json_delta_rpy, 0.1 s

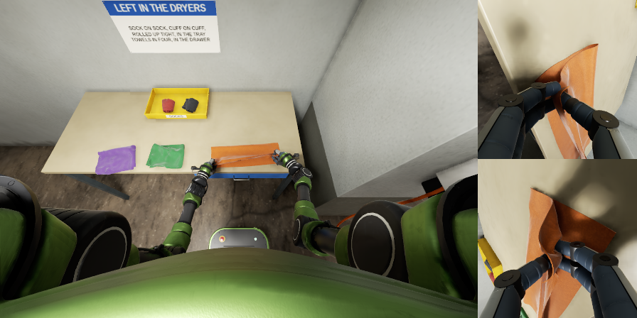R 586 -217 859, 60 33 -73, -64 -35 -68, 0, tips 0 -6 145, 12 6 146, -12 5 146. L 528 148 859, 65 -20 -73, 70 -22 68, 0, tips 0 4 145, 12 -5 146, -12 -5 147. Base. Head 0 63. Camera 96 0 1784, 45 0 -89, 0 -100 0

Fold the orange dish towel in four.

{"right": {"grip": 0.26, "thumb": {"thumb_x": 0.0, "thumb_y": -7.1, "thumb_z": 0.5}, "index": {"index_x": 0.0, "index_y": 5.4, "index_z": 0.6}, "middle": {"middle_x": 0.0, "middle_y": 6.2, "middle_z": 0.6}}, "left": {"grip": 0.26, "thumb": {"thumb_x": 0.0, "thumb_y": 12.1, "thumb_z": 0.6}, "index": {"index_x": 0.0, "index_y": -7.6, "index_z": -0.3}, "middle": {"middle_x": 0.0, "middle_y": -6.8, "middle_z": -0.1}}}
